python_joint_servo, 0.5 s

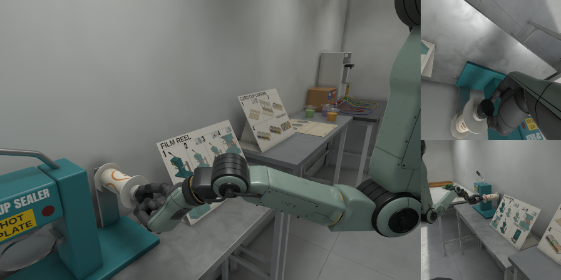R joints -47 -3 113 158 56 60, 547 320 961, 100 8 -1, -4 50 -87, 13, tips 8 35 146, 21 79 148, 8 54 76, -13 52 68. Torso joints 688. Base. Camera 49 597 1297, 66 -69 -32, -73 -69 -1
arm.servo_j([-0.813, -0.045, 1.979, 2.760, 0.984, 1.054])
arm.gripper.move(0.013)
arm.move_thumb(0.008, 0.035, 0.146)
arm.move_index(0.021, 0.079, 0.148)
arm.move_middle(0.008, 0.054, 0.076)
arm.move_ring(-0.013, 0.052, 0.068)
torso.move(0.688)
base.move(0.000, 0.000, 0.000)

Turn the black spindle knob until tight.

arm.servo_j([-0.811, -0.047, 1.984, 2.763, 0.985, 1.051])
arm.gripper.move(0.001)
arm.move_thumb(0.020, 0.056, 0.141)
arm.move_index(0.024, 0.058, 0.142)
arm.move_middle(0.008, 0.055, 0.075)
base.move(0.000, 0.000, -0.001)
